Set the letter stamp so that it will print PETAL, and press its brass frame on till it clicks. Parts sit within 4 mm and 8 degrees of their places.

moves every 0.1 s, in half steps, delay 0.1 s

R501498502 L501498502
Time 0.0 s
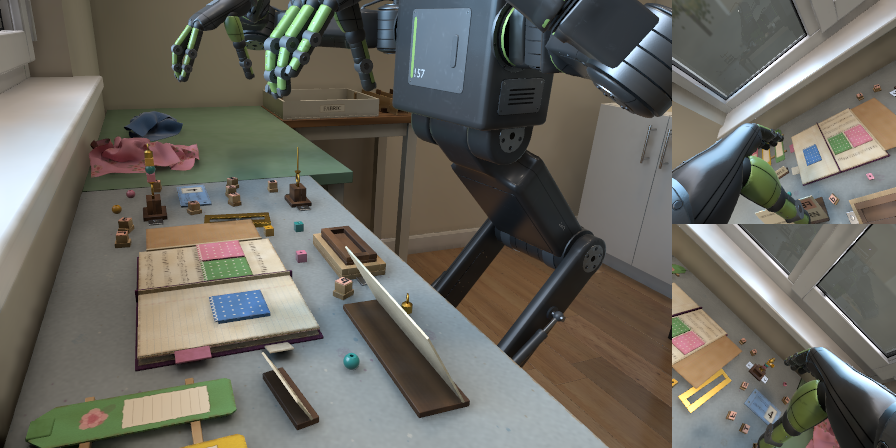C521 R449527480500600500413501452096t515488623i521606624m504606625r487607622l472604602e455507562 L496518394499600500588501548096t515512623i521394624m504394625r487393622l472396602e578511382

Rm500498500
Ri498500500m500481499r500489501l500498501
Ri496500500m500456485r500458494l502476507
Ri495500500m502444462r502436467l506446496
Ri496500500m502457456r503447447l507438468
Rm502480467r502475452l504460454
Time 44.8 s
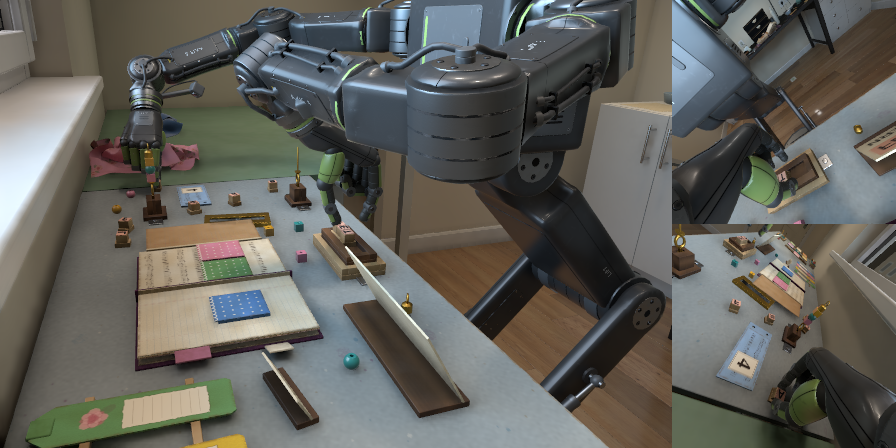C521 R411581500500600500517500401005t515530624i516558626m506544574r490540566l478539559e468509551 L505564412501600501406501465015t515474624i515432626m507457571r490459564l478461558e527520350

R502490499t501515495i502487495m500500497r500500497l501500497 L507460391m500500502l500500501e558440458
R502478499i502486495m500500497r500500497 L507462393498500501500m499500502
R502458499t502514496m500500497l500500498 L509464392
R509444495502496499500m500500497r500500497l500500498e499488504 L508468394e551420481
R530438476503484501500e502470508 L506472408e537404492
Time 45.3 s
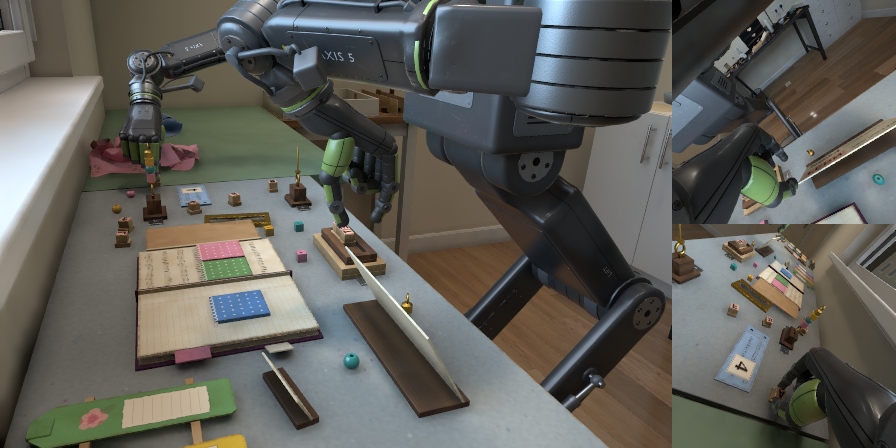C521 R411577500500600500517500401004t515532624i516558626m506544569r490540561l479540555e469507551 L506553382500600501406500465015t515474624i515432626m506457574r490459565l478461559e544507338

R555444457503470503500m500500497r500501497l500501498e504458501 L504474423e532442494
R576456437505460503500e498468494 L506482448e518472498
R590470427504456501500m500500497r500501498l500501498e496480487 L503490465e509474501
R594480421504454501500 L502494480
R597486422505454503500m500501497r500501499l500501498 L501494491
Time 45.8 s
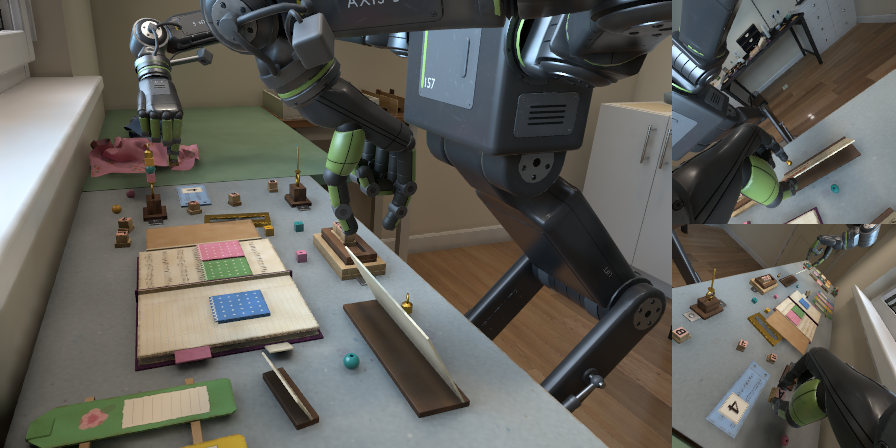C521 R426564487498600503545503411004t515532624i516557626m506544565r490541558l478541553e469499552 L507548364500600501406500465014t515474624i515432626m506457574r490459565l478461559e552492337

R597490422503454503500 L501496497498500501500
R595492423503454503500
R595496423503454503500r499501499
R596498421503454503500
R595500423501454504500e480484418
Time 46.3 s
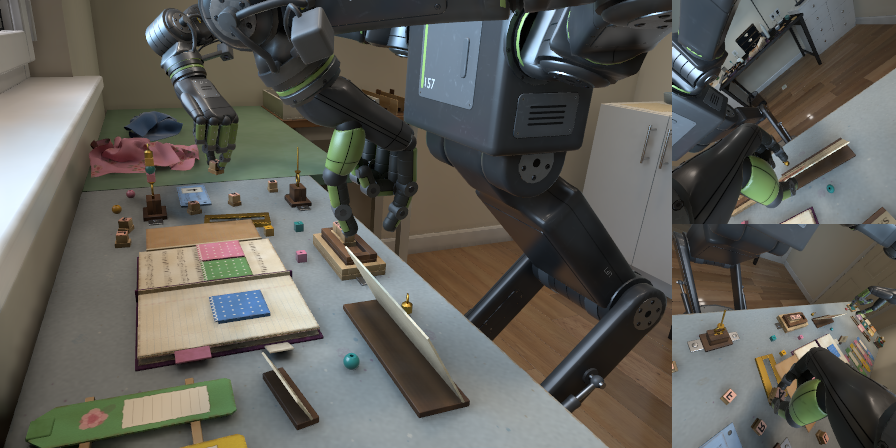C521 R452562465493600505579509439004t515532624i516557626m506545563r490542557l478542551e465496541 L507547363500600500406500465014t515474624i515432626m506457574r490459565l478461559e552491337

R597502422501454504500e483484409
R597504424501454504500e487494401
R597506424501454504500
R596508425499456504500
R594510426499456504500
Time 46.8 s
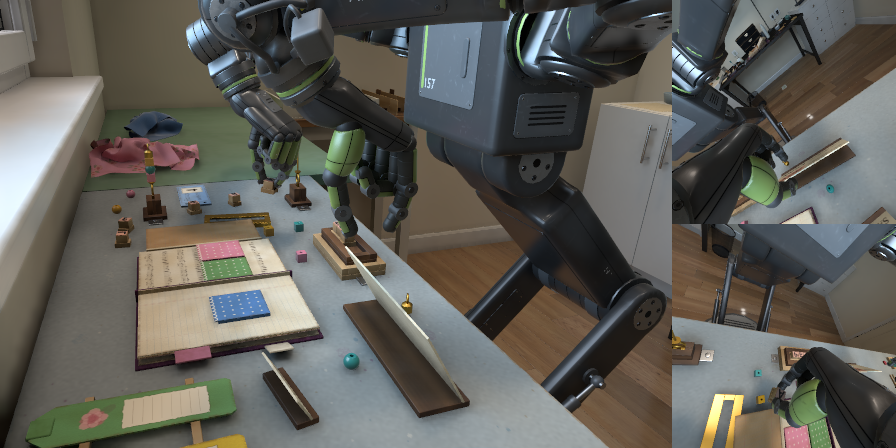C521 R478563443487599503597513480004t515532624i516557626m506545563r489542556l478542551e461493515 L507548362500600500406500465014t515474624i515432626m506457574r490459565l478461559e552491337

R594514427499454504500
R593518430499456504500
R580520441499462503500
R561520453499470503500e528528424
R539520471498480501500e517538455
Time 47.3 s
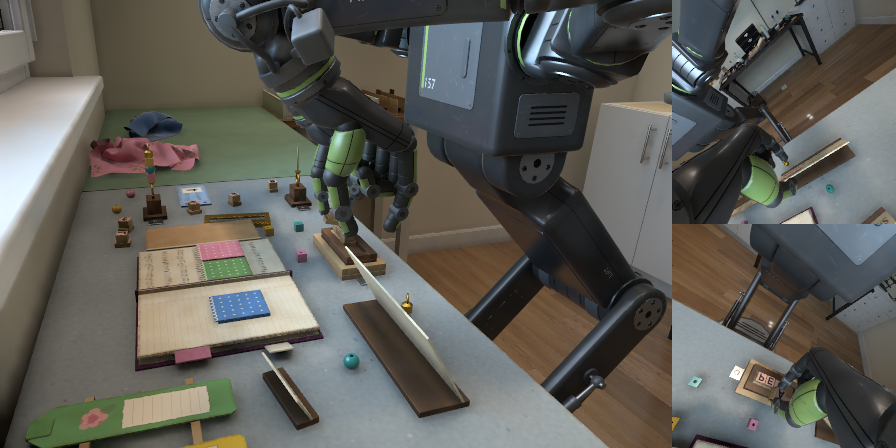C521 R503568423483598497596517520004t515532624i516557626m506545563r489542556l478542551e466495484 L507547362500600500406500465014t515474624i515432626m506457574r490459565l478461559e552491337

R522518484498490501500e508546474
R511512494498496501500e502536493
R504506501e501524496
hold
hold
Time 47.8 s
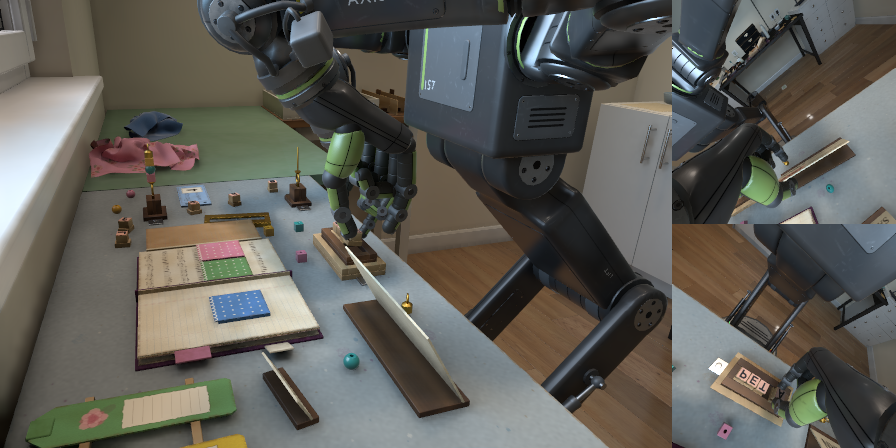C521 R509572418483598494594518530004t515532624i516557626m506545563r489542556l478542551e468505477 L507548362500600500406500465014t515474624i515432626m506457574r490459565l478461559e552491337

hold
R501498502
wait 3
L501498504
R499498504 L500498506
hold
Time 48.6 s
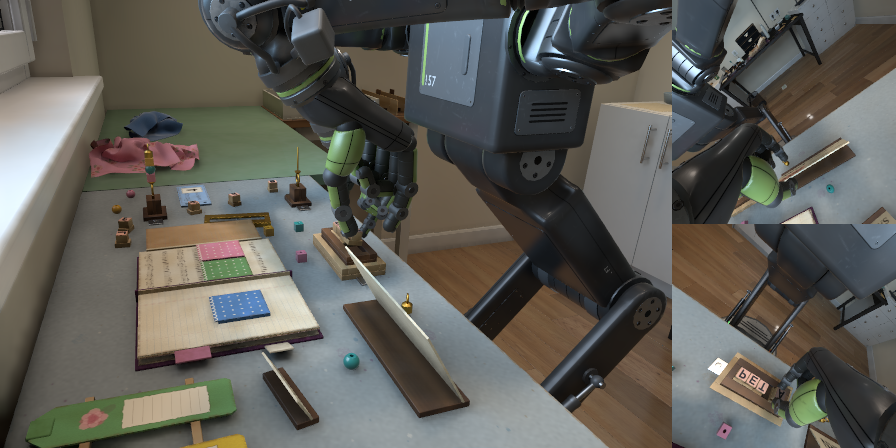C521 R509572418483598494594518530004t515532624i516557626m506545563r489542556l478542551e468505477 L507548363500600500406500465014t515474624i515432626m506457574r490459565l478461559e552490337

R499498504
hold
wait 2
R503502503
R506506506501498502500e501514497 Le498500501
R504508507e501522497
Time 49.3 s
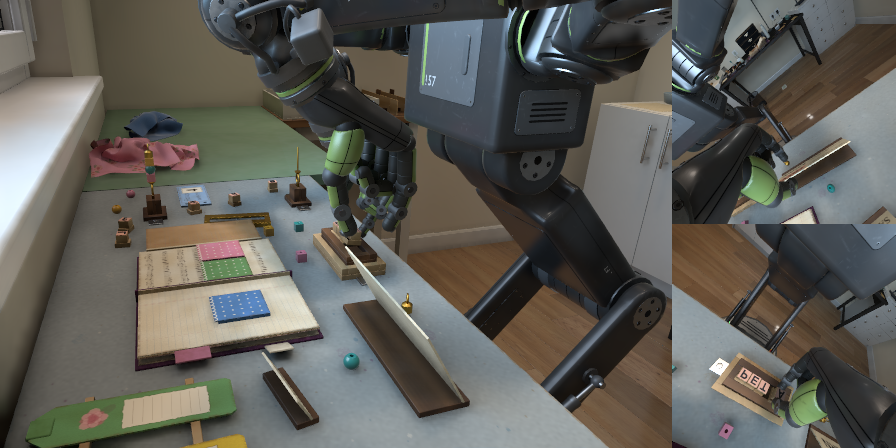C521 R509572418483598494594518530004t515532624i516557626m506545563r489542556l478542551e468505478 L507548363500600500406500465014t515474624i515432626m506457574r490459565l478461559e551490337

R501508504e499522504
R501506504t503515495i502487495r500501500e499522504
R504504505e501520502
R504502505502500493500e501530502 L501500504
R499498503503500484500e502544506
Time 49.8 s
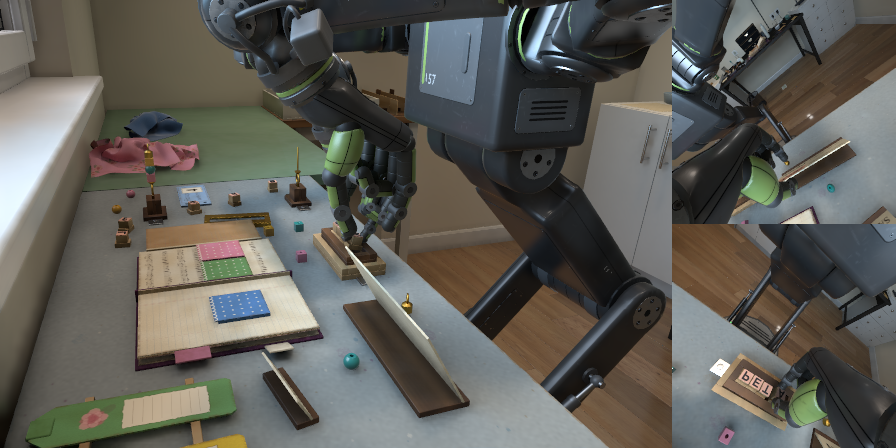C521 R509575419482598494593519531004t516532624i516558626m506545563r490543556l478542551e468511478 L507548363500600500406500465014t515474624i515432626m506457574r490459565l478461559e551490337

R495500504506500479500e504554507
R492502507509500476500
R492504507506500481500
R494502506503500491500
R497504505t501514496
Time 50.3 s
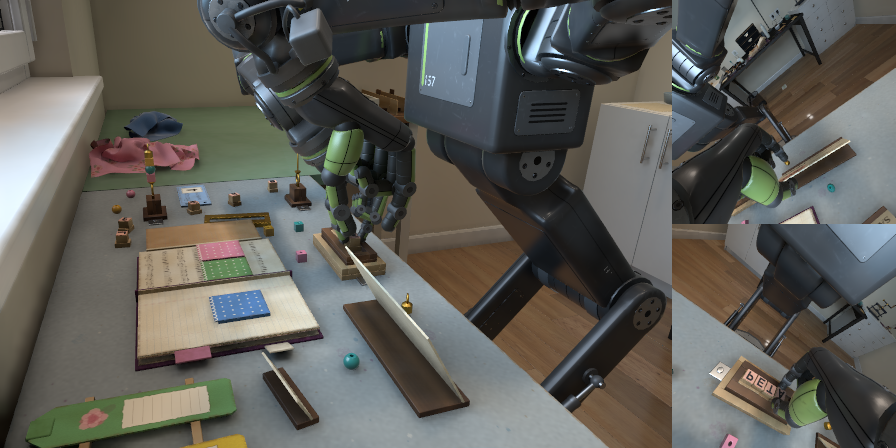C521 R508575420500600500595500531004t516532624i516557625m506545563r490543556l478542551e469521480 L507548363500600500406500465014t515474624i515432626m506457574r490459565l478461559e551490337

R501508502502500499500
hold
R499498504
hold
R501500504498500501500
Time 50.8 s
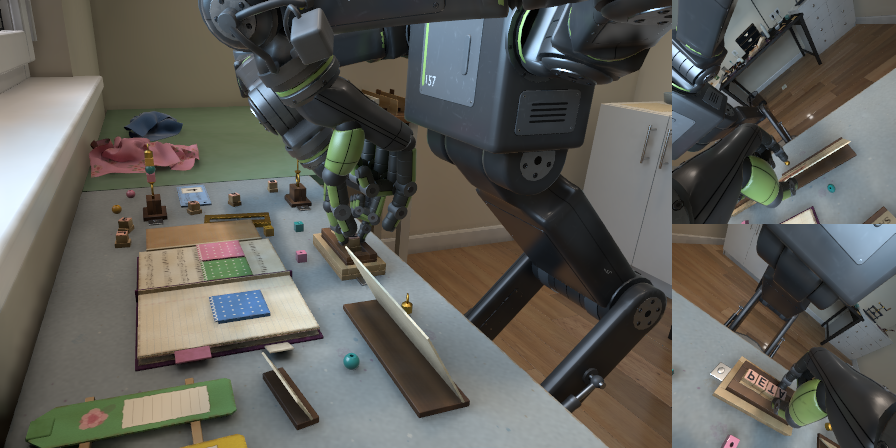C521 R508576420502600501595498531004t515532624i516557625m506545563r490543556l478542551e469522480 L507548363500600500406500465014t515474624i515432626m506457574r490459565l478461559e551490337

R501500504
hold
hold
Rt501509498i501492498 Lt500502500i500499500
R499498504t500501500i500499500 L499496504
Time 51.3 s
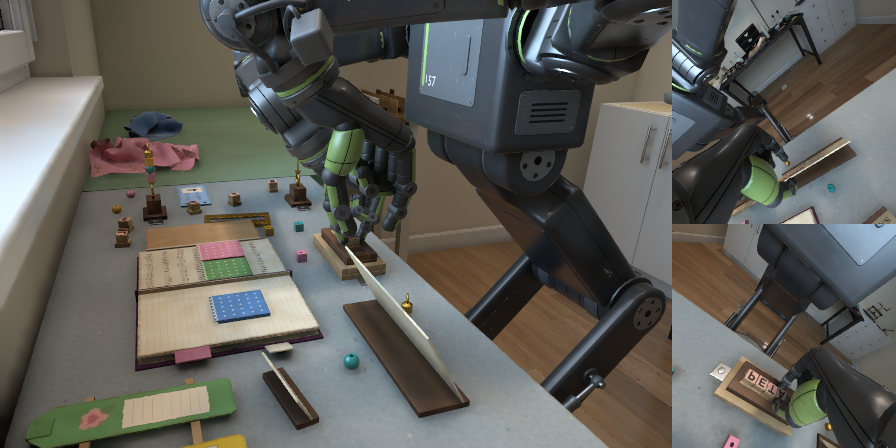C521 R508576420502600500595498531004t515532624i516557625m506545563r490543556l478542551e469522481 L507548363500600500406500465014t515474624i515432626m506457574r490459565l478461559e551490337

Rt500498500i500502500 L492494509500494500500i500499500
R501498504t501496500i500503500 L482492516500484500500
Rt500493500i499509499m500500502r500499501l500499501 L479494519500468500500
R501496502t500494500r500500503 L477498520498452501500
R503490501t500498500m500499507r500499504l501498505 L476500523498442501500e506500498
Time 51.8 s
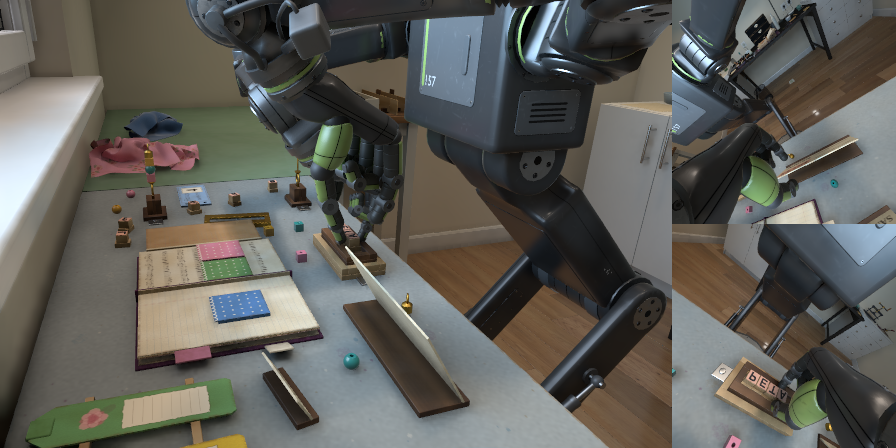C521 R508576420502600500595498531010t515528624i516561626m506545563r490543556l478542551e469522481 L504547366500600500412500453017t515476624i515431626m506457574r490459565l478461559e549490338

R503480501t500501500i500502500m500497506r501497505l501499504 L474502525500436500500e511500496
R497466511m500499507r500498506l501498504 L473502526501434502500e517502494
R490454522m500501504l501499505 L471504526499434503500
R482446542m500501504r500501503 L469504527498434501500
R474440561r500500502 L467504529500432500500
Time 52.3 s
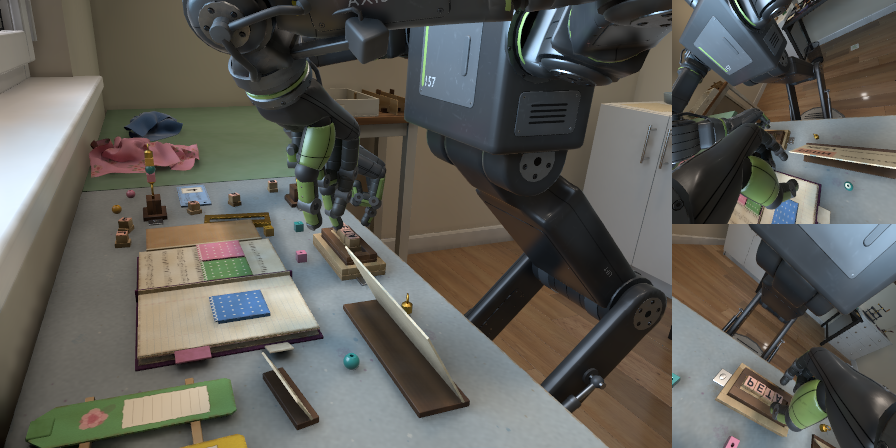C521 R507569422502600500595498532015t515526624i515568625m506543571r490540564l479539557e467518483 L496548372500600499453499411017t515476624i515431626m506457574r490459565l478461559e552491337

R467436574501500502500 L467506529501432502500e523502493
R465434581m500500501 L467506529501434502500e523494495
R464436583 L466506530499434503500
R462438584 L462508533498434501500
R463438586 L460510534498434501500
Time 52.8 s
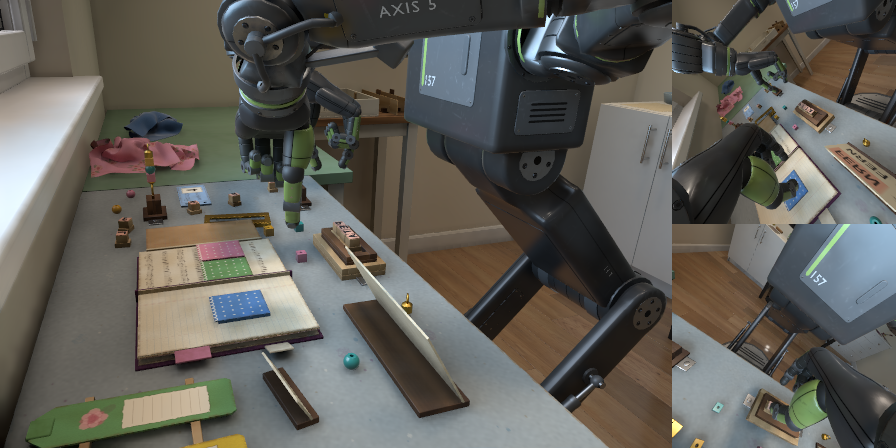C521 R498552442501600500595500531014t515526624i515568625m506543574r490540566l479539559e460509503 L486550379500600500516500401017t515476624i515431626m506457574r490459565l478461559e557491335

R462440584 L459510534499434503500e496480506
R466448572501498502500 L455510538499432503500e486476509
R475460559e504470551 L453512538498434501500e468470517
R485474538e505466536 L455512538498442501500e457460524
R491484524e504478520 L457510535499448503500
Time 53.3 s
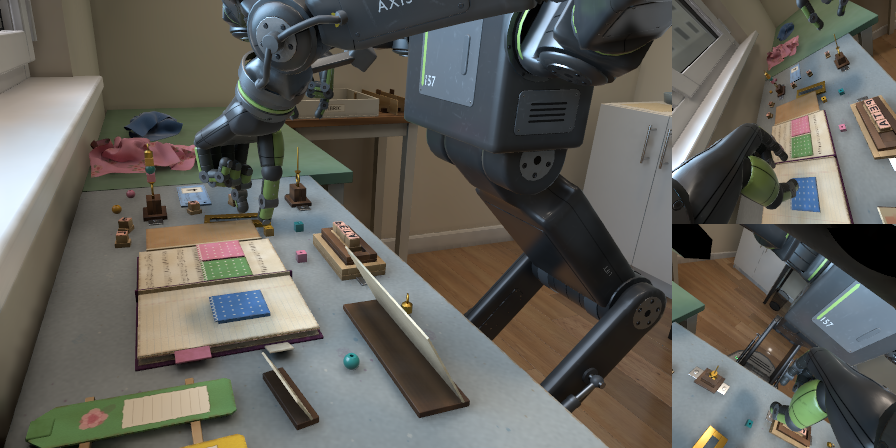C521 R488537462500600500595500532014t515526624i515568625m506543574r490540566l479539559e460501523 L474553388501600500572499430017t515476624i515431626m506457574r490459565l478461559e553485337

R494488514e502488512 L459512534499450503500e445460537
R497492509 L455514538500452500500e439486532
R500496506 L450514541500452500500e432514530
L439516545499448503500e423534533
L422522559499442503500e401536557
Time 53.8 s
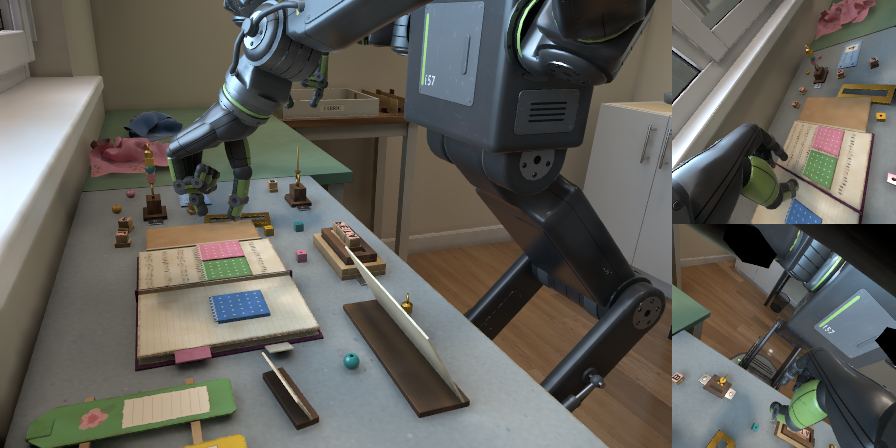C521 R486535466500600500595500532014t515526624i515568625m506543574r490540566l479539559e461497527 L461557399501600500595499470017t515476624i515431626m506457574r490459565l478461559e538479346

L409526569499444503500e390530582
L406530573499454503500e395530597
L406532573499466503500e407536604
L408534572501476502500e421546606
L416532565501484502500e438546600
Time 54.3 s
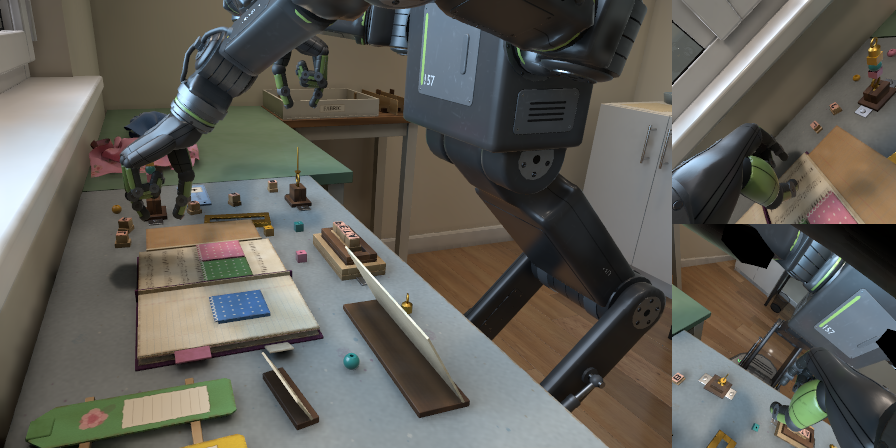C521 R486535466500600500595500532014t515526624i515568625m506543574r490540566l479539559e461497527 L436565417500600500599500514017t515476624i515431626m506457574r490459565l478461559e510488369

L431528554
L448524540498496501500
L466520524500498500500
L481514512501500502500e490534522
L493508504e497526505
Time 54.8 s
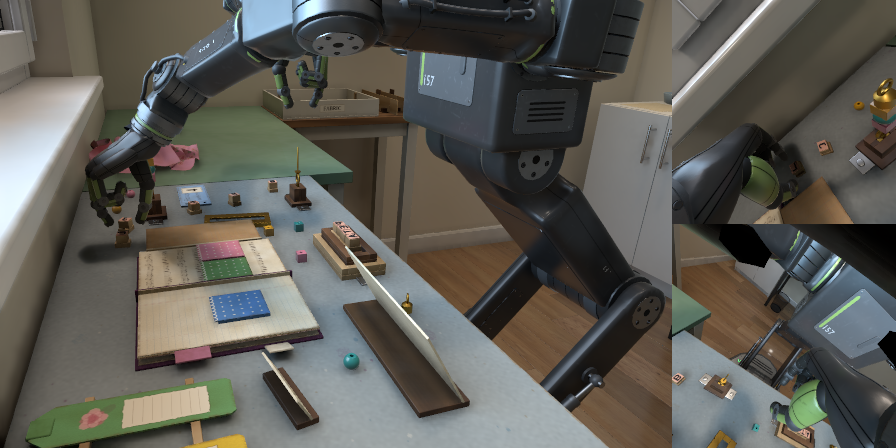C521 R486535466500600500595500532014t515526624i515568625m506543574r490540566l479539559e461497527 L419573431501600500598500522017t515476624i515431626m506457574r490459565l478461559e499500390

L500504500e498520501
Le500508500
hold
hold
hold
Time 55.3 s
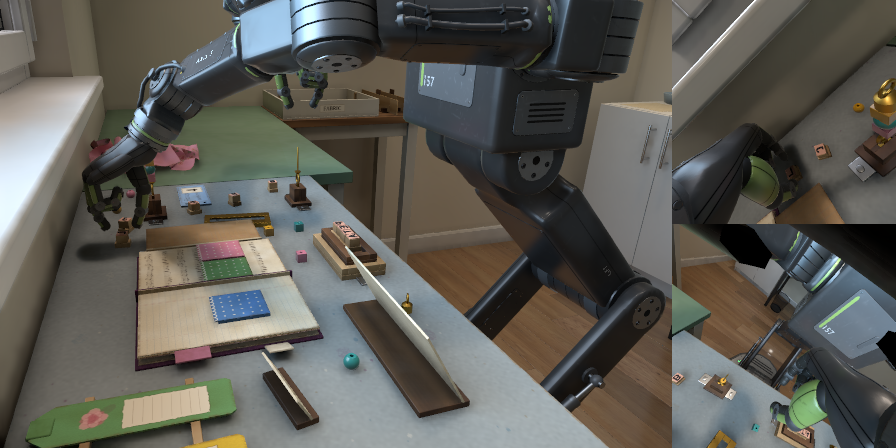C521 R486535466500600500595500532014t515526624i515568625m506543574r490540566l479539559e461498527 L418575431500600500598500522017t515476624i515431626m506457574r490459565l478461559e499503390

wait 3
R503498497 L503496497
L503496495
R503498497
hold
L504498499
L504500499t500497500i500504500
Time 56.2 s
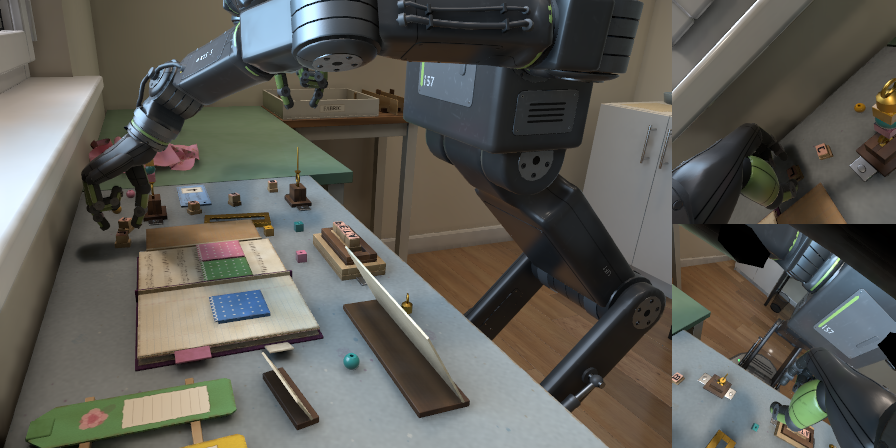C521 R486535466500600500595500532014t515526624i515568625m506543574r490540566l479539559e461497526 L418575431500600500598500521017t515476624i515431626m506457574r490459565l478461559e499503390

L503506495500498500500t500495500i500506500
L502514493
L503518495t500496500i500506500
L503518497t500496500i500506500
L504512499i500506500
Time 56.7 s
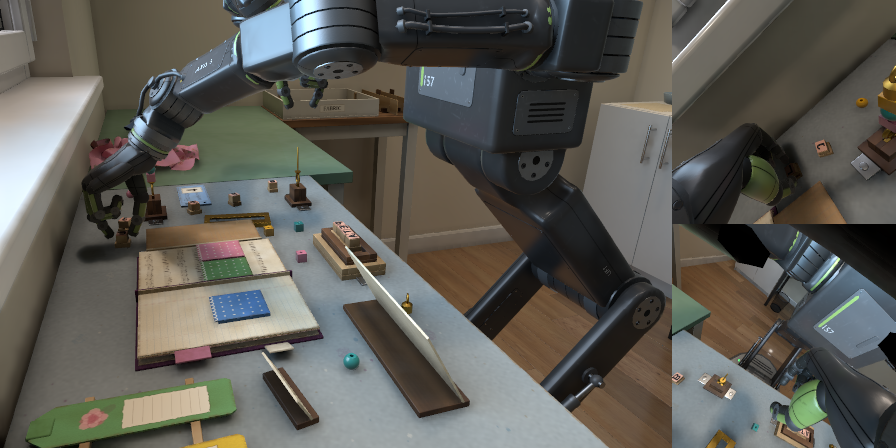C521 R486535466500600500595500532014t515526624i515568625m506543574r490540566l479539559e461497526 L418578430500600500597500522008t515471624i515438626m506457574r490459565l478461559e499505390

L502504499t500496500i501507499
L502500499t500499500i500504499
Lt501493498i501507497m500500499r500500499l501500499
Lt501488496i502511496m501500497r500500497l501500497
Lt501485495i502513495
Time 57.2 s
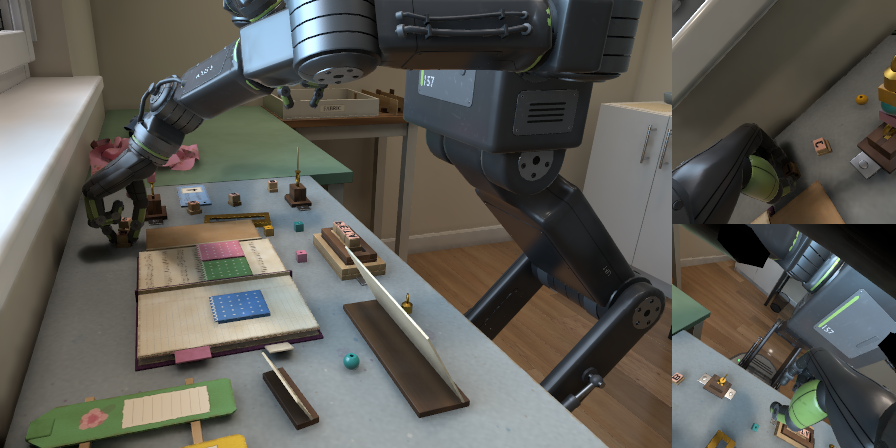C521 R486535466500600500595500532014t515526624i515568625m506543574r490540566l479539559e461497526 L418580430500600500597500522005t515470624i516443625m506457574r490459565l479461559e499506390

Lm500500497r500500497
Lm500500497r500500497l501499497
L502494499t502487496m500500497
L504486499m500500497r500500497
L509474501m500500497r500499497l500500498
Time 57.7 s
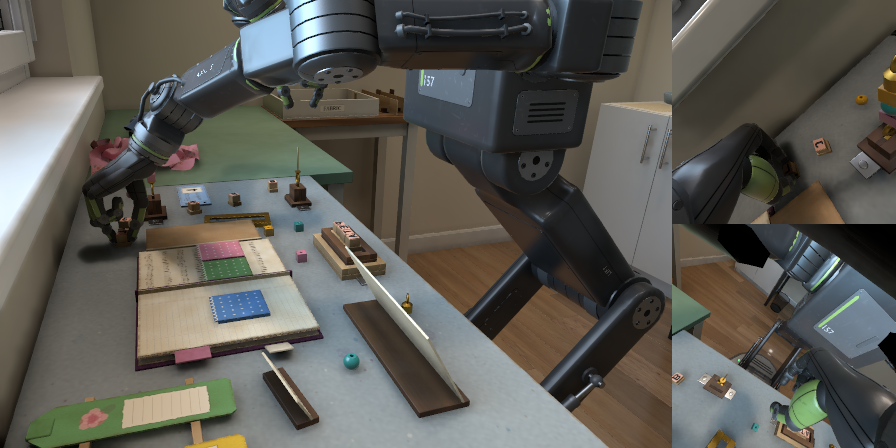C521 R486535466500600500595500532014t515526624i515568625m506543574r490540566l479539559e461497526 L418579430500600500597500522004t515468624i516443625m507456569r490459560l479460555e499506390

L516462503
L532454509m500500497r500499497l500500498
L549450514e510456478
L561450520e512450479
L568450522m500499498r499499499l500499499
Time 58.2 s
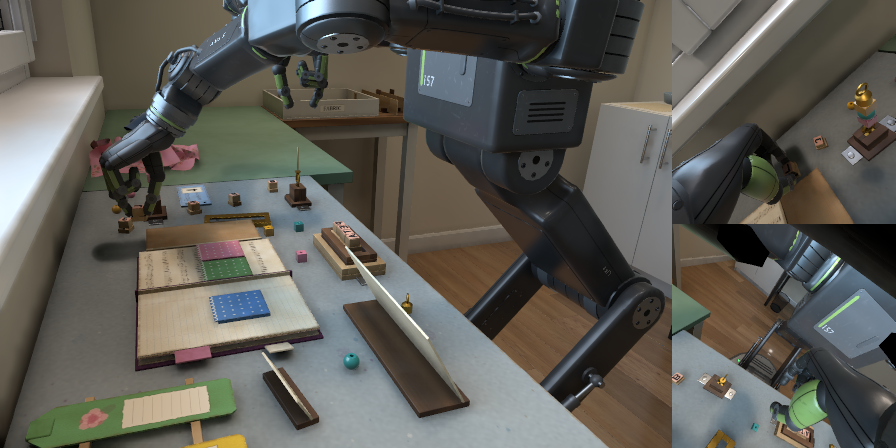C521 R486535466500600500595500532014t515526624i515568625m506543574r490540566l479539559e461497526 L426568433499600500597501522004t515468624i516443625m507456565r490458557l479460552e501498386

L561458520
L545470515
L530482509501498497500
L518488505
L511494503
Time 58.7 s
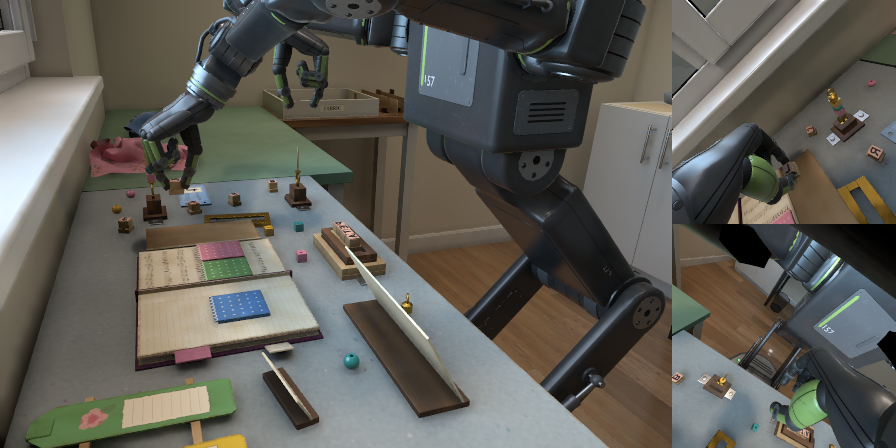C521 R486535466500600500595500532014t515526624i515568625m506543574r490540566l479539559e461497526 L438560437500600500597500523004t515468624i516443625m507455563r490458556l478459551e504490381

hold
hold
hold
B495504500
B484511500
B471519500
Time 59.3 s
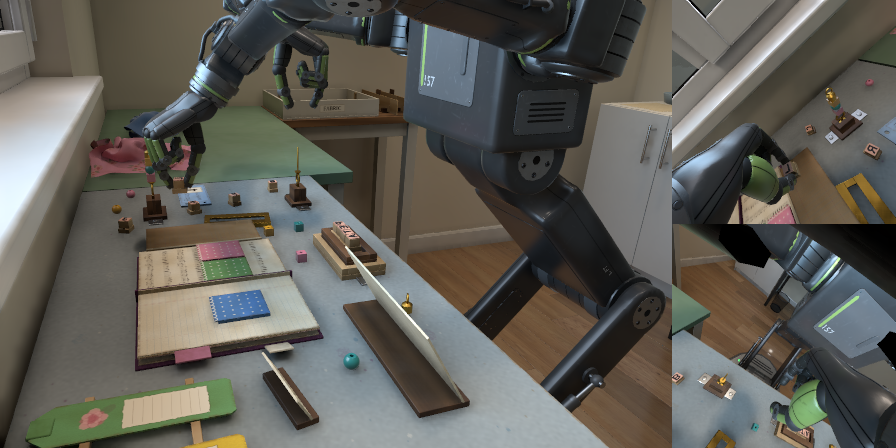C521 R486535466500600500595500532014t515526624i515568625m506543574r490540566l479539559e462497526 L439560437501600500597499523004t515468624i516443625m507455563r490458556l478459551e505489381

B461526500
B456530499
L504496499 B455531499
B459528500
B467523500
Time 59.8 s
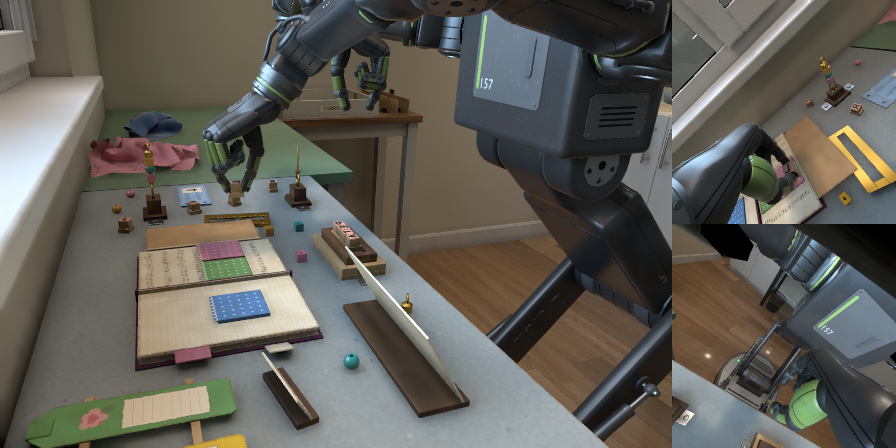C521 R513534459500600500595500532014t515526624i515568625m506543574r490540566l479539559e486497520 L465559431500600500597500523004t515468624i516443625m507455563r490458556l478459551e529489374

B478515500
B491506500
hold
hold
R498500501
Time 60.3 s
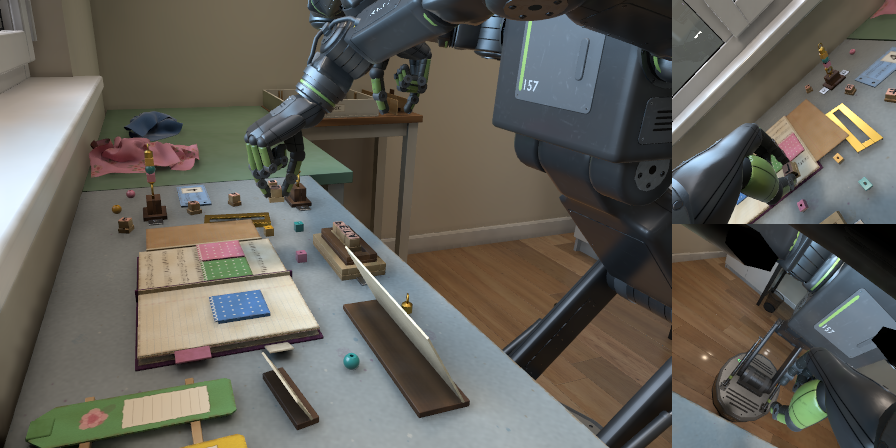C521 R524535456500600500595500532014t515526624i515568625m506543574r490540566l479539559e498498517 L476560428500600500597500523004t515468624i516443625m507455563r490458556l478459551e541489372

hold
hold
hold
hold
hold
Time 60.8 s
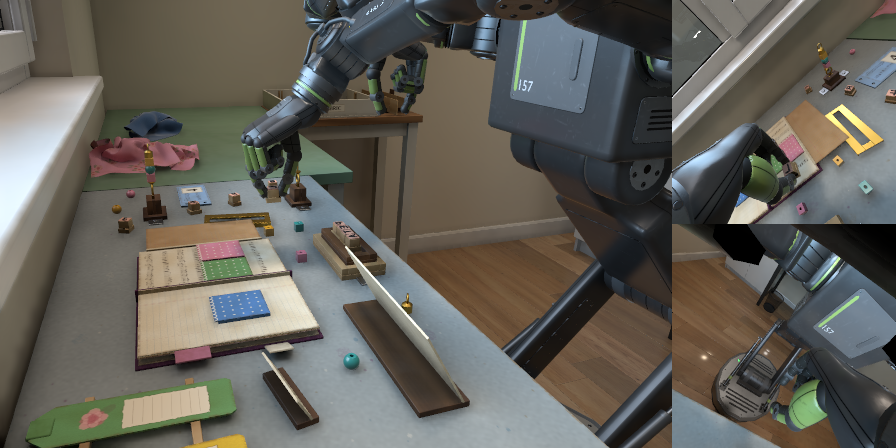C521 R524535456500600500595500532014t515526624i515568625m506543574r490540566l479539559e498497517 L476560428500600500597500523004t515468624i516443625m507455563r490458556l478459551e541489372

hold
R497488518 L502490499
R491474539e510478537 L508484498
R482460561e518462557 L522488489504496499500
R476452575e525462572 L541498478507494496500
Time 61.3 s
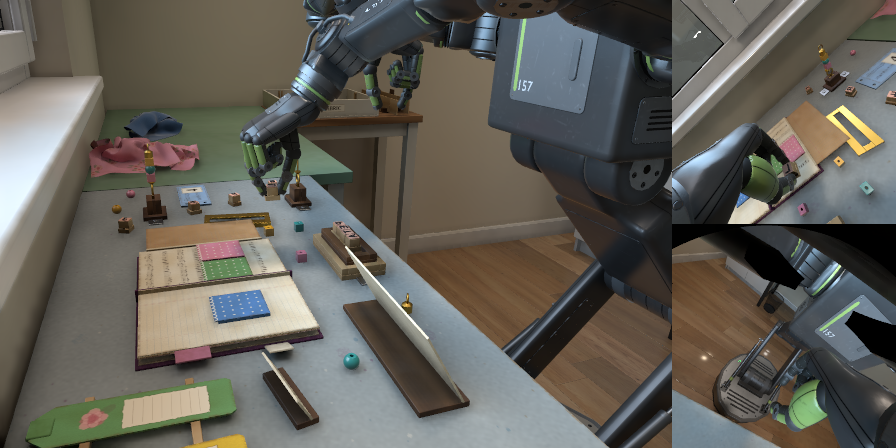C521 R522532460500600500595500532014t515526624i515568625m506543574r490540566l479539559e499495521 L476559428500600500597500523004t515468624i516443625m507455563r490458556l478459551e541488371

R477454573e528466567 L558506466510492493500
R480458561e528466554 L572512458514490491500
R485468545e523472539 L583518452518488490500
R493478530e517482526 L589522450517488488500
R497488516e509492514 L576522456515490489500
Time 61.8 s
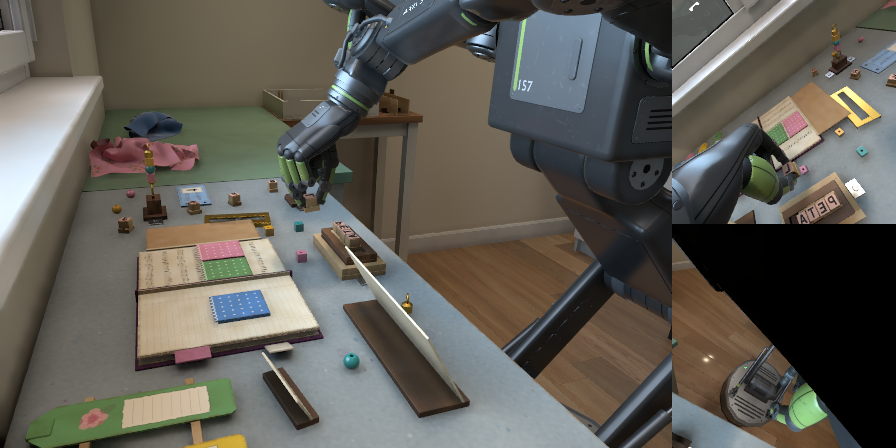C521 R516521478500600499595500532014t515526624i515568625m506543574r490540566l479539559e506486537 L492561419506599512595491531004t515468624i516443625m507455563r490458556l478459551e549489356

R498494507e506490506 L557522469512492492500
R501496502 L538520479507494496500
L524518488
L513510494502500499500
L506504498t503486496i502512496m500500499r500499499l500499500
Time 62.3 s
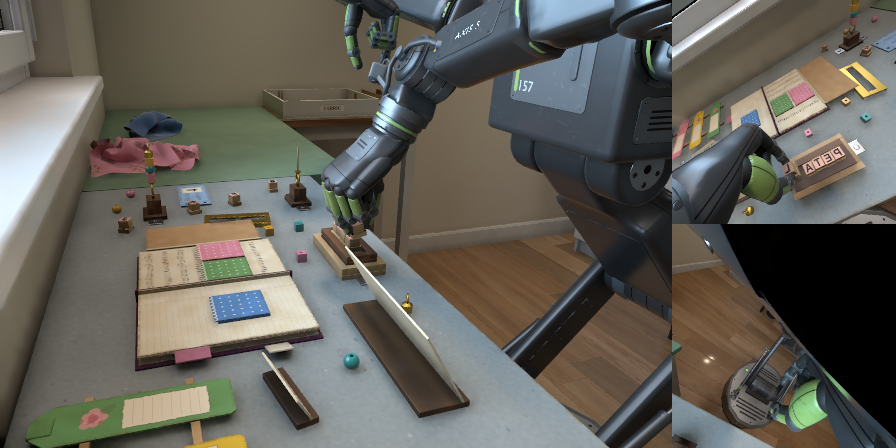C521 R515520480500600500595500532014t515526624i515568625m506543574r490540566l479539559e508484539 L507567411511597522592482536004t515468624i516443625m507455563r490458556l478459551e558493345

L502502499
hold
hold
hold
hold
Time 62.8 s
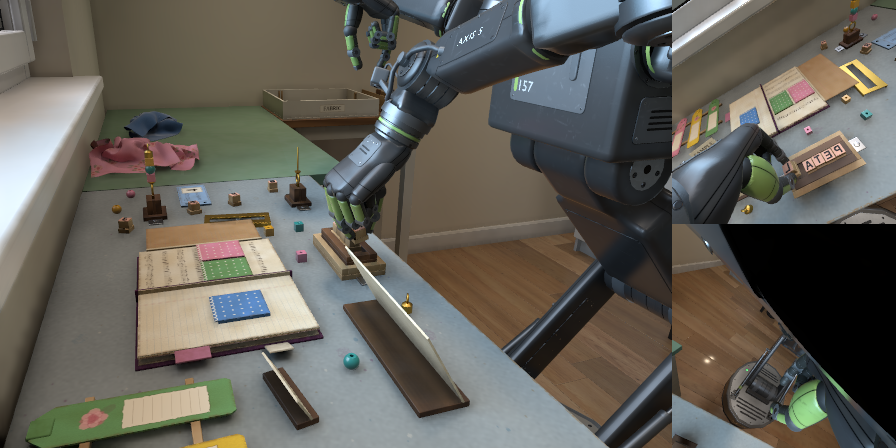C521 R515520480500600500595500532014t515526624i515568625m506543574r490540566l479539559e508484539 L507568411511597522592482535004t516468624i516442626m507455563r490457556l478458551e559494344

hold
hold
L503498501
hold
R503498501 Lt500487496i502514495
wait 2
R502498499
L503502501499506503500
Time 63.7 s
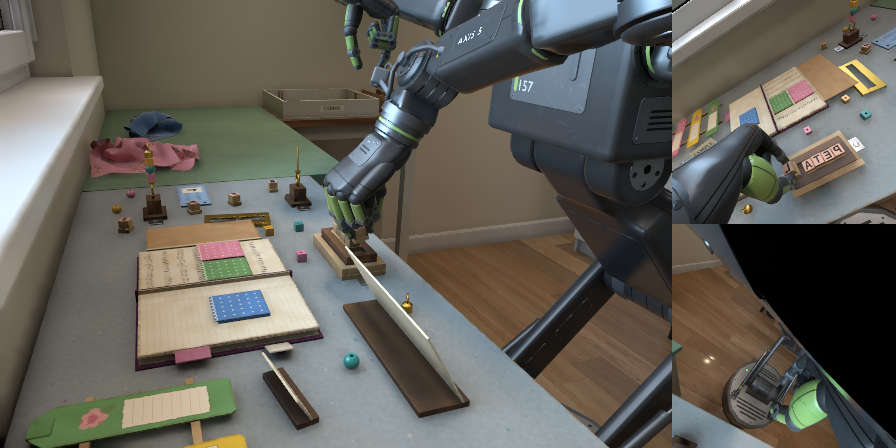C521 R515520481500600500595500532014t515526624i515568625m506543574r490540566l479539559e508484539 L507568411511597522592482535004t515468624i516442626m507455562r490457556l478458551e559494344

L503506503497512505500
L501508504499510503500
L499508504
L500508506
L502506506
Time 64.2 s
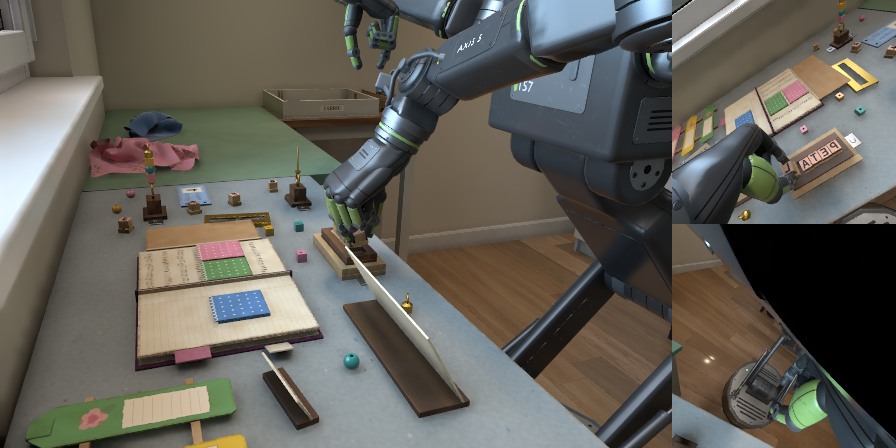C521 R515520481500600500595500532014t515526624i515568625m506543574r490540566l479539559e508484539 L507570412511597521594483530004t515468624i516442626m507455562r490457556l478458551e558495344

L501502504
L501502502
L501504502
L503504497
L504500494498502501500
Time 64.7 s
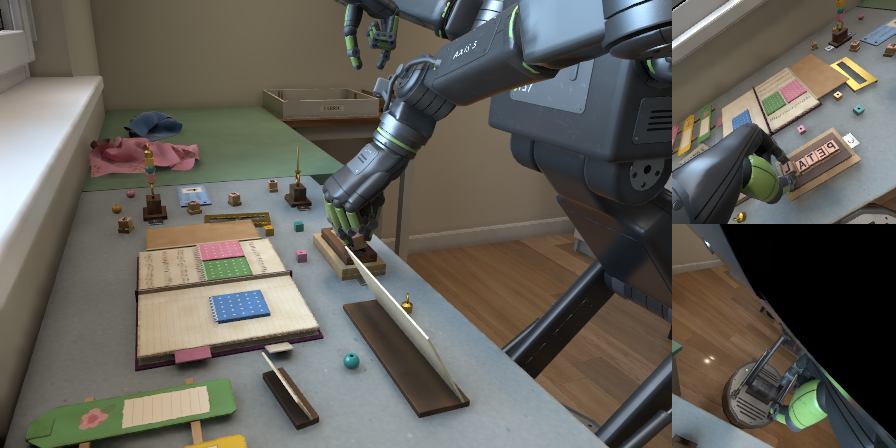C521 R515520481500600500595500532014t515526624i515568625m506543574r490540566l479539559e508484539 L507572413511597521594483530004t515468624i516442626m507455562r490457556l478458551e557496345

L502500499489504497500
L499500504474506492500e464474543
L498502507473504496500
L497500505483502506500
L503502503488502514500
